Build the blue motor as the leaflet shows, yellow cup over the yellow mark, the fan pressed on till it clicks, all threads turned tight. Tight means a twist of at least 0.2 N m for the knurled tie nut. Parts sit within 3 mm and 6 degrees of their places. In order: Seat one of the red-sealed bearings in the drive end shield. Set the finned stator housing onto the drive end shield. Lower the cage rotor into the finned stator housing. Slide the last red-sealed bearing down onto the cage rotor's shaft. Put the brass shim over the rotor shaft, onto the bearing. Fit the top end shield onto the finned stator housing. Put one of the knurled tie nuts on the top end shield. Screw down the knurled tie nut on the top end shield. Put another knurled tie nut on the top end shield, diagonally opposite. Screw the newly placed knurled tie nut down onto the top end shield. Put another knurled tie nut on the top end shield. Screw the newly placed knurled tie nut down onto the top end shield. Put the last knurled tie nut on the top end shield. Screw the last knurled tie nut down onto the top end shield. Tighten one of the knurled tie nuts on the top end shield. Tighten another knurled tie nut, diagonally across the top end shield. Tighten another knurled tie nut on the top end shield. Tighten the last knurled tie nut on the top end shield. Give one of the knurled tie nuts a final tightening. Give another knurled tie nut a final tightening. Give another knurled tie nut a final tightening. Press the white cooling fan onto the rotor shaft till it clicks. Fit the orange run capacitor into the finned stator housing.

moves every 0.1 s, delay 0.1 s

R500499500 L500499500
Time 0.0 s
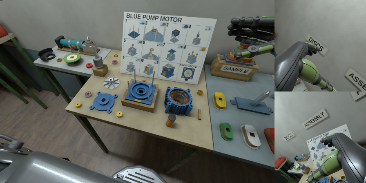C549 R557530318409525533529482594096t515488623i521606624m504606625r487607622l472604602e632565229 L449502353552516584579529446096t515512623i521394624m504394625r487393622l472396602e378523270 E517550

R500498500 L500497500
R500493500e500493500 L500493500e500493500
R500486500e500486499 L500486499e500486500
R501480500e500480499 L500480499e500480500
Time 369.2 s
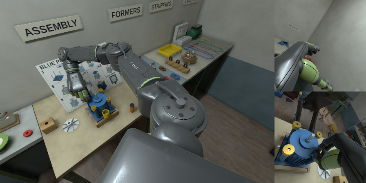C545 R431615354501600492542492410000t534556613i522558624m504556622r490543555l478543550e484556353 L373504197424516563565529570096t515512623i521394624m504394625r487393622l472396602e445524114 E435545

Rt498506497i498485494
Rt495505498i499486494
Rt494506496i499486493
Rt495504497m501495497
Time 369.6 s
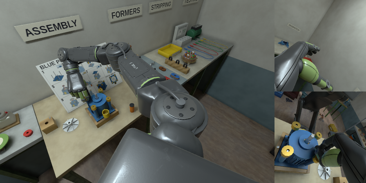C545 R431615354501600492542492410000t534562610i523557623m505555622r490543555l478543550e484556353 L372504197424516563565529570096t515512623i521394624m504394625r487393622l472396602e445524114 E435545

hold
hold
R500495505t498502499i498492497m499497499
R500493505t500499500i500501500m499500500
R500489505t500496501i500503500m499502500
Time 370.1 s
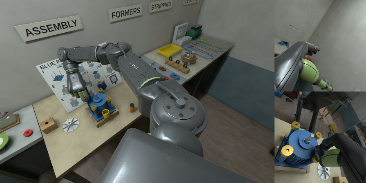C545 R431614354501600492542492409000t534562609i523558624m506557623r490543555l478543550e484556353 L372504197424516563565529570096t515512623i521394624m504394625r487393622l472396602e445524114 E435545

R500486504500500500500t500494501i500504499m500503499
R501488503t496482508i500510500m500509500r500499502l500499502
R501491500t490474512i500509501m501510501r500498506
Rt487473512i500506502r500499504l500498504
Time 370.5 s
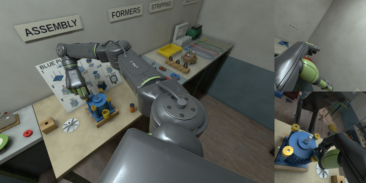C545 R431610355501600492542492409000t532551614i523566624m506564623r490542556l478542551e484555353 L373504197424517563565529570096t515512623i521394624m504394625r487393622l472396602e445524114 E435545

Rt487480508i500502501r500498504l501499504
R501499500t491487504m500502501r500499505l501499503
Rt494493502l501498504
Rr500500504
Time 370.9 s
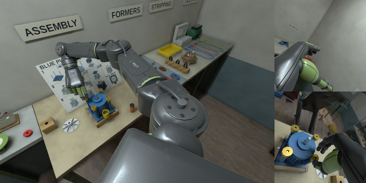C545 R431609355501600492542492409029t518526624i523570625m506570625r490540563l478540556e484554353 L373504197424517563565529570096t515512623i521394624m504394625r487393622l472396602e445524114 E435545

Rl501499503
Rt499499500
Rr500500501
R501499499500499500500l500500501
R501501499500496500500e494497498
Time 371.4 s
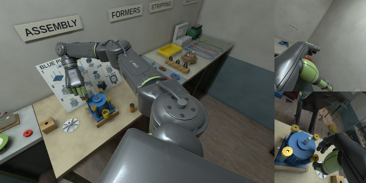C545 R431609355501600492542492410032t515523625i523570625m506570625r490540566l479539559e484554353 L373504197424517563565529570096t515512623i521394624m504394625r487393622l472396602e445524114 E435545

R501504499500492500500
R500507499500488501500
R501509499500484501500
R501508499500486500500
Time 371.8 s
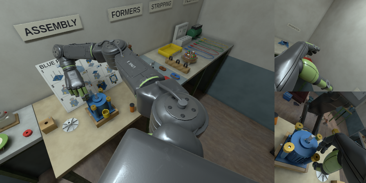C545 R431612354501600492554493416032t515523625i523570625m506570625r490540566l479539560e481553351 L373503197424517563565529570096t515512623i521394624m504394625r487393622l472396602e445523114 E435545

R501505499500490500500
R501502499500494500500
hold
hold
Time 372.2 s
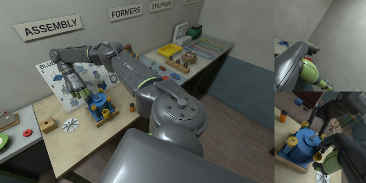C545 R431614354503600492565493425032t515523625i523570625m506570625r490540566l479539560e478555350 L373504197424517563565529570096t515512623i521394624m504394625r487393622l472396602e446523114 E435545

hold
R501500501
R502500501
R502500500
hold
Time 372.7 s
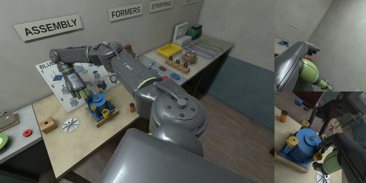C545 R431614354503600493565493424032t515523625i523570625m506570625r490540566l479539560e478555349 L373504197424517563565529570096t515512623i521394624m504394625r487393622l472396602e446523114 E435545

hold
Rt500511500i501490501m500489500
hold
Rt500503499i500495500m500495500
R501499500t501517494i498495497m500494496r500500499l500500499
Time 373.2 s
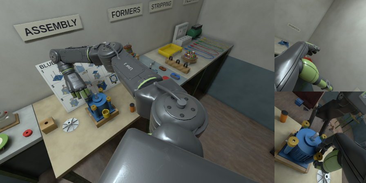C545 R431614354503600493565493424019t515529625i524564626m506564626r490540566l479539560e478555350 L373504197424517563565529570096t515512623i521394624m504394625r487393622l472396602e445523114 E435545

Rt504537482i497485493m499484491r500500497l501500498
Rt506542478i497481492m499481490l501500497
Rt506538481i498483493m499482491r500500497
Rt507541477i497480491m499479489r500500497l501500497
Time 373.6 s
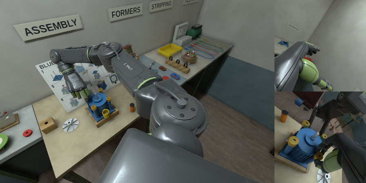C545 R431614354503600493565493424015t515533623i524563625m506563625r490540564l479539557e478555349 L373504197424517563565529570096t515512623i521394624m504394625r487393622l472396602e446523114 E435545

Rt508545473i496477490m499476487r500500497
Rt509549467i495475488m499474485r500500497l500501498
Rr500500497l500500498
Rl500500498
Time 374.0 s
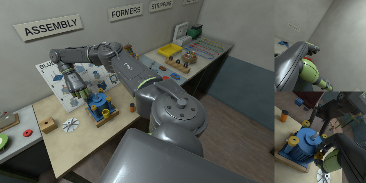C545 R431614354502600493565493424014t515533623i525562624m504562624r490540561l479539555e478555349 L373504197424517563565529570096t515512623i521394624m504394625r487393622l472396602e446523114 E435545

R502498499500505500500r500501497l500501498
R502498499500512500500
R502498499500517500500t509548469i495476489m499476486l500501499
R502498499500519500500t509547470i495477489r500501499l500501499
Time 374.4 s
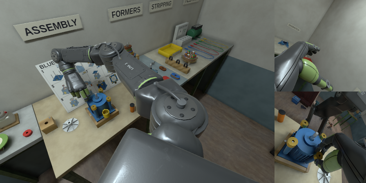C545 R431614354502600493559493419014t514533623i525562624m506563625r490540558l479540552e480555350 L373504197424517563565529570096t515512623i521394624m504394625r487393622l472396602e446523114 E435545

R501497498500515500500t510545472i495478490m499477487
R501497498t512544473i495479490r500501499l500501499
Rt513543474r500501499
Rt512542475i493480491m499478488
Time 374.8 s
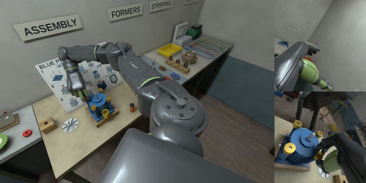C545 R431614354500600492542493409013t511534623i527561624m506563625r490541557l478541551e484556352 L373503197424517563565529570096t515512623i521394624m504394625r487393622l472396602e446523113 E435545

Rt511541476i492482491m498479488r499502499
Rt519540476
Rt522540476m503481489
Ri494479491m505486492
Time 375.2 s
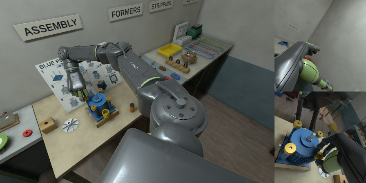C545 R431614355500600492542493409011t513534623i526562624m500558622r490543556l478542551e484556352 L373503197424517563565529570096t515512623i521394624m504394625r487393622l472396602e446523113 E435545

Rt507528483i494480492m505488494
R501497502t500512490i496480491m504493496
Rt496508493i498480490m502496497
Rt494508494i497480490m501498498
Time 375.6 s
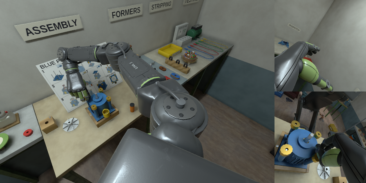C545 R431614354501600492542492410000t535566606i523558623m505552621r490543556l478542551e484556354 L373504197424516563565529570096t515512623i521394624m504394625r487393622l472396602e445523115 E435545

Ri494481491m500499499
Rt492508494i493480490m500499499
Ri495479489m500501500
Ri495478488m500501500
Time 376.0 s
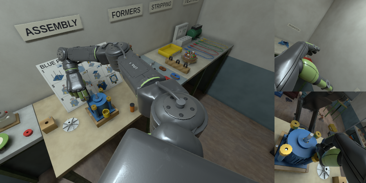C545 R431614354501600491542492410000t535566605i525558623m506553621r490543556l478542551e484556353 L373504197424516563565529570096t515512623i521394624m504394625r487393622l472396602e446523115 E435545

Ri494477488m500502501
Ri494476487
R500497506t498504498i499488495
R500495505t503498500i502500500m500498499e498495500
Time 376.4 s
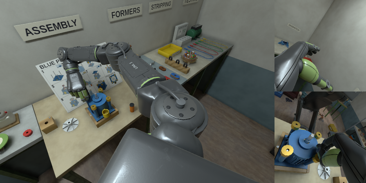C545 R431614354501600492542492410000t533567605i522558623m506557622r490543556l478542551e483556353 L372504197424516563565529570096t515512623i521394624m504394625r487393622l472396602e445523115 E435545

R500491505t503496501i501503500m500500499e500492500
R501488505t501494501i501505500m500502499
R502488504500500500500t497480509i501510500m500509500r500499502l500499501
R502490502t490472515i501511502m500511501r501496504l501497503
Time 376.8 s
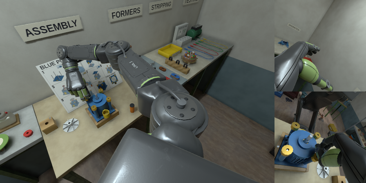C545 R431612354501600492542492409000t536563606i524562623m506559622r490543556l478542551e484554353 L372505197425517563565529570096t515512623i521394624m504394625r487393622l472396602e445524114 E435545

R502493500t487470515i500506501m500509502r500499505l501498505
R501496499t486477510i499501501m500504502r500499503
Rt489485505r500501505l500500502
Rt492491502i500500501m500501501l500501503
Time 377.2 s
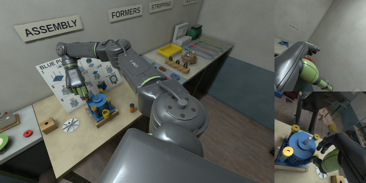C545 R431610355501600492542492409022t524533622i524571625m506570624r490541561l479539555e484554353 L373504197424516563565529570096t515512623i521394624m504394625r487393622l472396602e445524114 E435545

hold
Rr500500502l500500503
Rt498499501
Rr500499501
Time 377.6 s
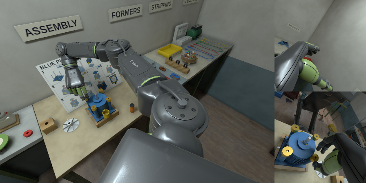C545 R431610355501600492542492409032t515523624i524571626m506570625r490541565l478539559e484554353 L373504197424517563565529570096t515512623i521394624m504394625r487393622l472396602e445524114 E435545

Rr500499501
R501500499500498500500l501500501
R501503499500494500500
R501506499500490500500
R501509499500485500500
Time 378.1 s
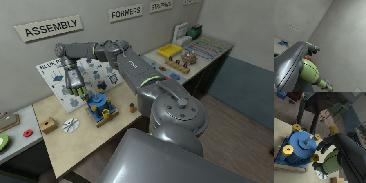C545 R431611355501600492549492413032t515523625i524571626m506570625r490540566l479539560e482554352 L373504197424517563565529570096t515512623i521394624m504394625r487393622l472396602e445524114 E435545

R501509499500485500500
R501507499500488500500
R502504499500492500500
hold
